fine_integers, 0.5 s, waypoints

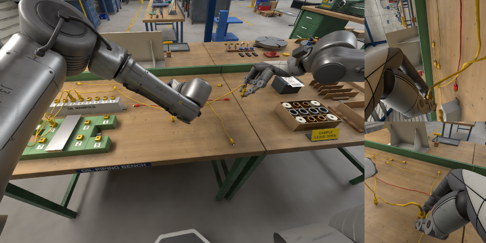R 544 -313 233, -4 51 -86, 100 7 0, 2, tips 16 37 134, 17 62 136, 7 49 68, -11 47 60. L 662 7 149, 25 82 -52, -96 29 0, 4, tips 15 -32 136, 18 -56 136, 7 -49 68, -11 -47 60. Base. Head -9 46. Camera 135 -15 536, 69 -10 -72, -15 -99 0
54396,-31256,23270,-18377,-19776,-5081,222,1634,3717,13417,1707,6206,13570,703,4913,6762,-1125,4721,6028,66249,656,14862,-13178,17717,7452,447,1534,-3179,13553,1784,-5569,13564,700,-4923,6770,-1088,-4720,6020,0,0,0,-1515,8005

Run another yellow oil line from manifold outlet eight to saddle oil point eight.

58746,-31664,20849,-19448,-21316,-3474,0,1089,5701,12721,2067,4180,12736,690,4866,6727,-1120,4660,6006,66454,2258,13194,-13827,17345,7860,0,1848,-5652,12832,2196,-3581,12776,702,-4922,6779,-1086,-4717,6027,3,0,-1,-1520,8005
